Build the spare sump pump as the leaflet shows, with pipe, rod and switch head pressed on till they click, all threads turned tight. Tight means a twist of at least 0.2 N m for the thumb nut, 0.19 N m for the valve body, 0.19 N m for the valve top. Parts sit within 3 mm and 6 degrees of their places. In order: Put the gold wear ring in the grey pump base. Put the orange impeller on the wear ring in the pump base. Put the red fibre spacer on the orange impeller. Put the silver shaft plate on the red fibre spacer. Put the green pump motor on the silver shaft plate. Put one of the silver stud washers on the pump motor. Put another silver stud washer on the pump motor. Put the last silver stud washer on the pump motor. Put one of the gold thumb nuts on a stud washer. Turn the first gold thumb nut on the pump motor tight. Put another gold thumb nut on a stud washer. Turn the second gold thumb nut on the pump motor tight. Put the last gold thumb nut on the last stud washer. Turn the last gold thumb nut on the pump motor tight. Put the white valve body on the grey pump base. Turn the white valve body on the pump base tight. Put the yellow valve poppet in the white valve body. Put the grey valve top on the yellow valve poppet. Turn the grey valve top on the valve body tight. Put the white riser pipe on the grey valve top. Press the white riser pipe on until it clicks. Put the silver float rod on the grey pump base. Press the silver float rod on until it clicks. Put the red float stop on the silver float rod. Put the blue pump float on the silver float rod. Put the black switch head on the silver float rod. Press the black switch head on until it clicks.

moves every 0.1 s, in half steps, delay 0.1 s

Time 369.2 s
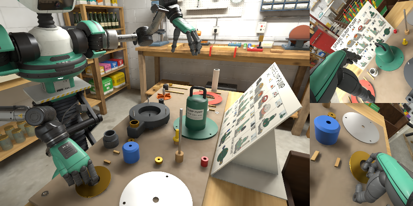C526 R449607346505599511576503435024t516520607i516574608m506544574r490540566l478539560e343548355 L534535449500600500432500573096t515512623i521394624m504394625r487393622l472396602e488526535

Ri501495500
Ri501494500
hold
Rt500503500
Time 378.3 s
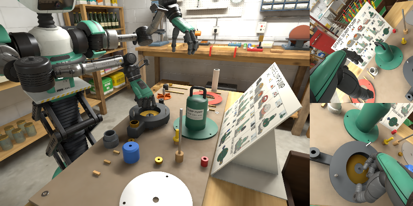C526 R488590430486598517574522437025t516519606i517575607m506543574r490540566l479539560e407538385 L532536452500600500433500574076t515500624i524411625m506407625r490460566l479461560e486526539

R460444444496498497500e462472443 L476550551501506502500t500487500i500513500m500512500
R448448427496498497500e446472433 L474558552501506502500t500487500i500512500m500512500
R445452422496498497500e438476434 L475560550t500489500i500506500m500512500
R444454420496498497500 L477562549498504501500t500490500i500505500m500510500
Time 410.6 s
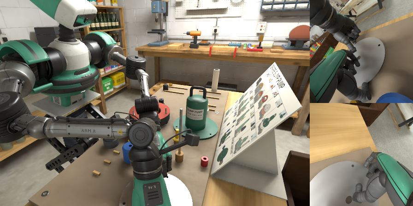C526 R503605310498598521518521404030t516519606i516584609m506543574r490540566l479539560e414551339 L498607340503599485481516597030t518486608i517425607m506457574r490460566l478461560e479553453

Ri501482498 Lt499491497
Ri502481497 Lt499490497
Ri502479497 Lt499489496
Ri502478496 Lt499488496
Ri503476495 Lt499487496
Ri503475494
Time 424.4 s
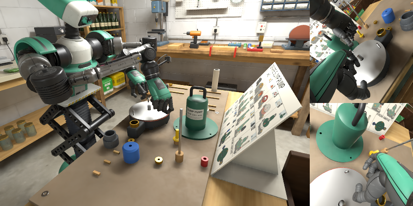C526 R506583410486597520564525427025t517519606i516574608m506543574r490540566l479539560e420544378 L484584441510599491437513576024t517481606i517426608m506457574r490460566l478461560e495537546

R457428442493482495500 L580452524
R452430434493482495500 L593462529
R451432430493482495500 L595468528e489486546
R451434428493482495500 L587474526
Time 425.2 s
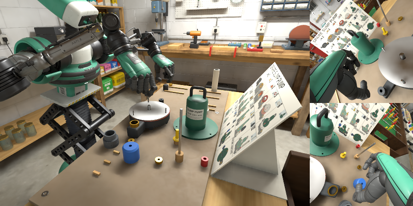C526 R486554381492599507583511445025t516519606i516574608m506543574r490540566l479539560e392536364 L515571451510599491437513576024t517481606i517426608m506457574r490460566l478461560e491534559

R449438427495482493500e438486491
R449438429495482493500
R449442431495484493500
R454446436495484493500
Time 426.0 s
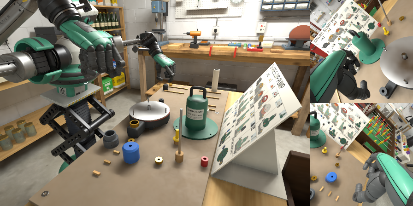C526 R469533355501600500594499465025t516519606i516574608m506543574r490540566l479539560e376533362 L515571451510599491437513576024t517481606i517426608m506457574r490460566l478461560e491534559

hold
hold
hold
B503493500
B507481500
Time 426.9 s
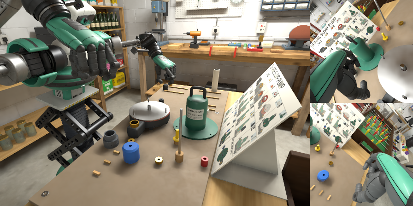C526 R468533339501600499594499465025t516519606i516574608m506543574r490540566l479539560e375533343 L514571435510599491437513576024t517481606i517426608m506457574r490460566l478461560e490534540

B523444500
B522447500
B519452499
B516460499
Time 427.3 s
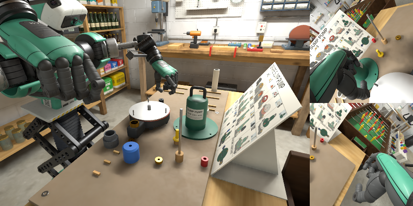C526 R467534313501600500594499465025t516519606i516574608m506543574r490540566l479539560e373533318 L513571408510599492437513576024t517481606i517426608m506457574r490460566l478461560e489534515

B511471500
B506484500
hold
hold
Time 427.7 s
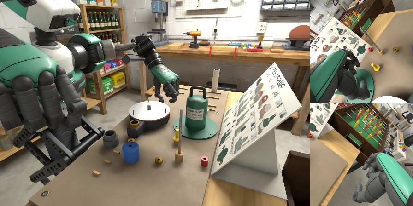C526 R466534300501600500594499465025t516519606i516574608m506543574r490540566l479539560e373533309 L512571396510599492437513577024t517481606i517426608m506457574r490460566l478461560e489534505

hold
hold
hold
hold
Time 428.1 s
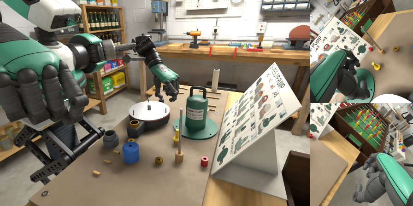C526 R466533302501600500594499465025t516519606i516574608m506543574r490540566l479539560e373533309 L512571398510599491437513577024t517481606i517426608m506457574r490460566l478461560e489534506

hold
hold
hold
hold
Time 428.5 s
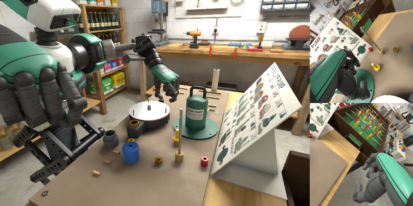C526 R466533302501600500594499465025t516519606i516574608m506543574r490540566l479539560e373533309 L512571397510599491437513577024t517481606i517426608m506457574r490460566l478461560e489534506

Lt500500501i500499501
Lt501504508i500493509m500499509
Lt502513515i501482516m499488532
Lt500524516i503474514m499459547
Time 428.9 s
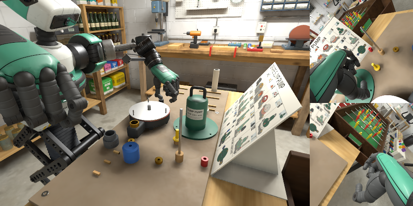C526 R466533302501600500594499465025t516519606i516574608m506543574r490540566l479539560e373533309 L512571397510599491437513577029t517483611i516421614m506457580r490460566l478461560e489534506

Lt497526509i505480507m500446539
Lt499519502m501454519
Lt498509499i505495499m501472503
Lm501487500
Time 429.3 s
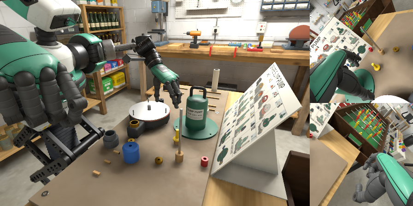C526 R466533302501600500594499465025t516519606i516574608m506543574r490540566l479539560e373533309 L512571397510599491437513577096t516511624i521397625m506403626r490460566l478461560e489534506

hold
hold
L500490500500494500500t500494501i500509501m500506499
L500482500500484500500t500489501i500515501m500512499
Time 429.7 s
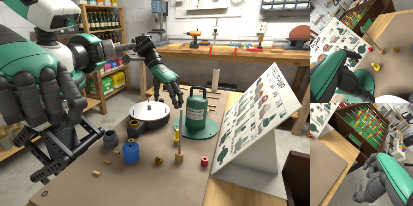C526 R466533302501600500594499465025t516519606i516574608m506543574r490540566l479539560e373533309 L512571398510599491437513576096t515512623i524394624m506394626r490460566l478461560e489533505

L502472498500468502500t500485501i500515501m500512500
L506466497503452504500t500487500i500512500m500512500
L510464497503442504500t500488500i500513500m500513500
L516466498503436504500t500487500i500512500m500512500e505464439
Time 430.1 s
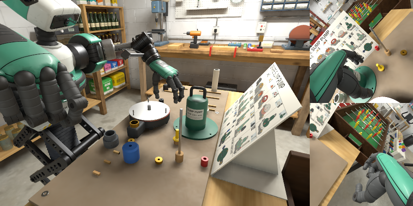C526 R466533302501600500593499465025t516519606i516574608m506543574r490540566l479539560e373533309 L513565397510599495418511556069t515495624i524413625m506409625r490460566l478461560e490529497

L520470499503434504500t500486500i500512500m500512500e502464433
L524472498503434504500t500489500i500505500m500512500e499470429
L528474500501432504500t500497500i500505500m500505500e497478428
L535472501500432502500t500498500m500505500e494482434
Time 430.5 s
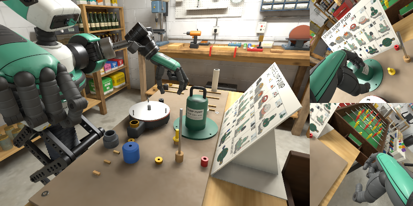C526 R466533302501600500593499465025t516519606i516574608m506543574r490540566l479539560e373533309 L517558397507600500401507510041t515481624i524425625m506425625r490460566l478461560e491523483

L537476505501434504500t500498500m500501500e489474439
Re502500500 L542478508501434504500t501483496i499509498m500509498r500500498l501500498e479456442
L546480513498434502500t500498500i500502500m500501500r500500501l501500500e474448445
L551482517498434502500i500499500r500500501e469452444
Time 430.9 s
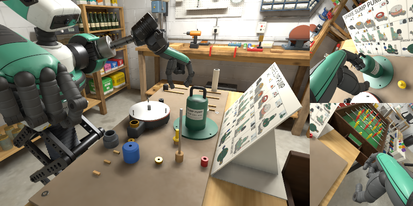C526 R466533302501600500594499465025t516519606i516574608m506543574r490540566l479539560e373533309 L526553399503600502408504460026t515473623i523432625m506430624r490460565l479461559e487514470

L554486522498434502500l500500501e469464440
L556490526496436501500e475486443
L553502528496442501500i500499500e486512447
L545514528496450501500
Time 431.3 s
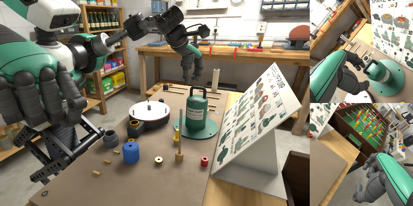C526 R466533302501600500593499465025t516519606i516574608m506543574r490540566l479539560e373533309 L537551404500600501438501422035t515478624i524428625m506428625r490460566l479461560e482511458

L529518518498466500500
L514518510500480500500
L503510506
L500504502
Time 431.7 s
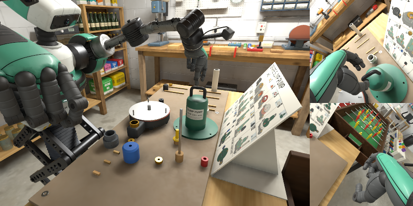C526 R466533302501600500594499465025t516519606i516574608m506543574r490540566l479539560e373533309 L542555407499600500458499409035t515478624i524428625m506428625r490460566l479461560e482516453

hold
hold
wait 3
L502498498
hold
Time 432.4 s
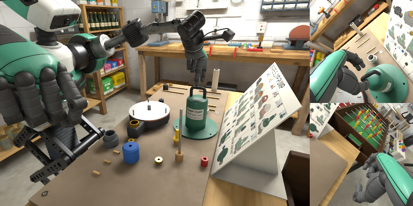C526 R466533302501600500594499465025t516519606i516574608m506543574r490540566l479539560e373533309 L542555407499600500457500410035t515478624i524428625m506428625r490460566l479461560e482516453

L500500500
hold
hold
L501510504500498500500
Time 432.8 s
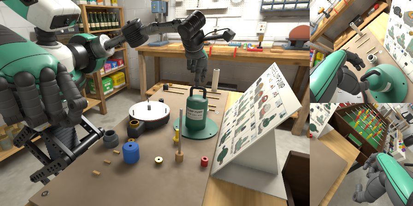C526 R466533302501600500594499465025t516519606i516574608m506543574r490540566l479539560e373533309 L542556407499600500457500410035t515478624i524428625m506428625r490460566l479461560e482516452

L499522506
L501532504
L500536502498500500500
L498534500
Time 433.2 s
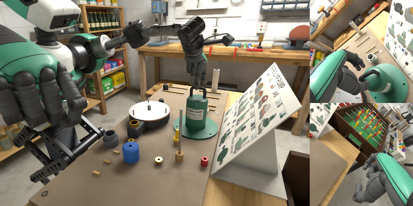C526 R466533302501600500594499465025t516519606i516574608m506543574r490540566l479539560e373533309 L543561408499600500458499409035t515478624i524428625m506428625r490460566l479461560e484518455

L498526500
L500514500
hold
hold
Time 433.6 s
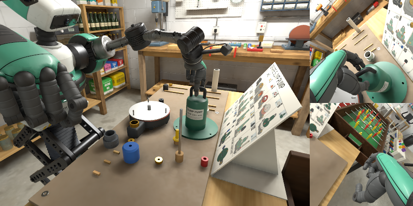C526 R466533302501600500593499465025t516519606i516574608m506543574r490540566l479539560e373533309 L543566408499600499458499409035t515478624i524428625m506428625r490460566l479461560e484520455

Lt500497500i500502500m500502500
Lt500495500i500504500m500504500
Lt500495500i500504500m500504500
Lt500495500i500504500m500504500
Lt500496500i500504500m500504500
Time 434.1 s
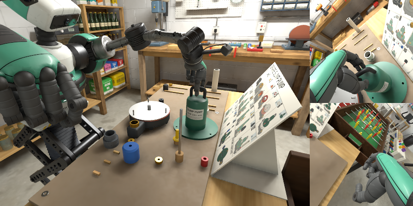C526 R466533302501600500594499465025t516519606i516574608m506543574r490540566l479539560e373533309 L543566408499600499458499409027t515474624i524432625m506432625r490460566l479461560e484520455

Lt500496500i500504500m500504500
Lt500496500i500504500m500504500
Lt500496500i500504500m500504500
Lt500496500i500504500m500504500
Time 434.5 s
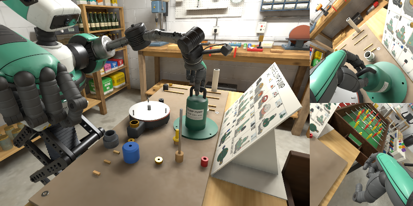C526 R466533302501600500594499465025t516519606i516574608m506543574r490540566l479539560e373533309 L543566408499600499458499409017t515469624i524436625m506437625r490460566l479461560e484520455

Lt500496500i500504500m500504500
Lt500496500i500504500m500504500
Lt500496500i500505500m500505500
Lt500496500i500505500m500505500
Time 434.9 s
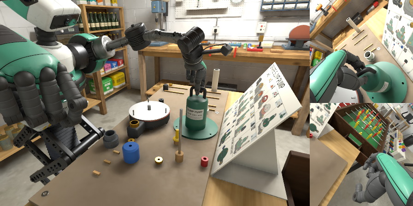C526 R466533302501600500594499465025t516519606i516574608m506543574r490540566l479539560e373533309 L542566408499600499458499409007t515464624i524441625m506441625r490460566l479461560e484520455

Lt500495500i500505500m500505500
Lt500495500i500505500m500505500
Lt500498500i500502500m500501500
Lt501487495i498505498m500505497r500500499l500500499
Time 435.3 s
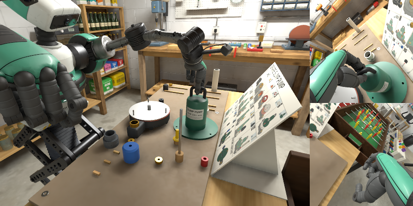C526 R466533302501600500593499465025t516519606i516574608m506543574r490540566l479539560e373533309 L542566408499600499458499409000t515460625i524447626m506448625r490460566l479461560e484520455

Lt504468482i496514492m499513491r500500497l500500498
Lt507455467i494523486m498521485l501500497
Lt508455466i495524486m499520486r500500497
Lt508459470m500515490r500500497l501499497
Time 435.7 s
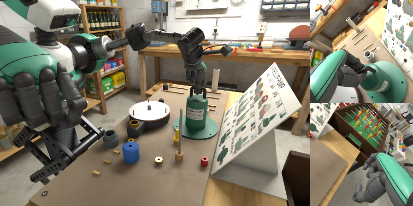C526 R466533301501600500593499464025t516519606i516574608m506543574r490540566l479539560e373533309 L542566407499600499458499409000t515453621i523448624m505455620r490460564l479461557e484520455

Lt507461471i494525485r500500497
L503490506m499514490r500500497l500500498
L503486506r500500497l500500498
L503480506500502498500l500500498
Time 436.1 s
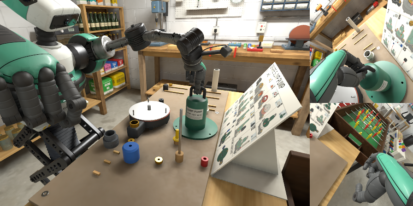C526 R466533302501600500593499465025t516519606i516574608m506543574r490540566l479539560e373533309 L542566407499600499458499409000t516453622i523448624m505456620r490460560l479460554e484520455

L501472508500506498500r500499497l500499498
L497460509500510498500l500499498
L493448507500512498500t508459468i494524486m499514490
L487440506500518498500r499499499l500499499e492458526
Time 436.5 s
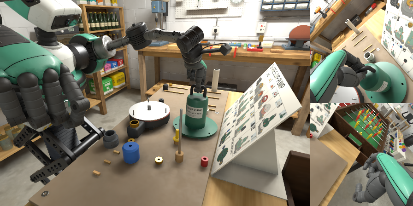C526 R467534302500600500594500465025t516519606i516574608m506543574r490540566l479539560e373533309 L543563408499600500453499412000t516453622i523448624m505456620r490459557l479459552e485517459

L481426509500526500500e491452538
L478424515500532500500r499499499e491446548
L472432518500534500500r500498499e490450556
L467442523500538500500e494460566
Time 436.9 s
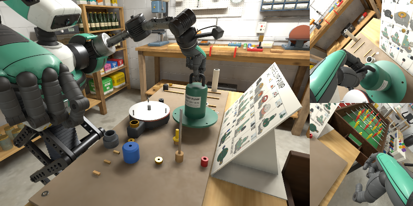C526 R466533302501600500594499465025t516519606i516574608m506543574r490540566l479539560e373533309 L539551410499600499436499423000t516452621i524448624m505455620r490458556l478459551e483507468

L463444524500542500500e495468572
L457448527500544500500e492472578
L452456529500546500500e490480580
L446460528500548498500e488486583
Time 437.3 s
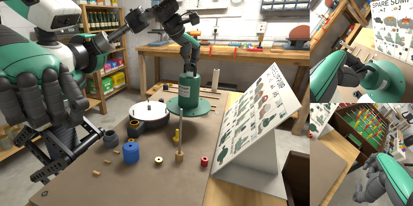C526 R466533302500600500594500465025t516519606i516574608m506543574r490540566l479539560e373533309 L531543415499600500415499448000t516452621i524448624m505456620r490457556l478459551e482502485

L441468527500548500500e488494579
L437472526500546500500e487500575
L433478526500546500500e487508573
L433484524500546500500e486512569
